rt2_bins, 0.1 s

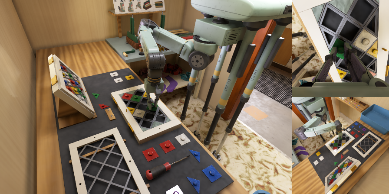R 540 37 71, 0 0 -100, 96 -27 0, 20. Base. Camera 887 592 622, -38 -69 -61, -89 46 3

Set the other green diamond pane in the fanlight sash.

0 128 128 128 128 128 128 255 128 128 128
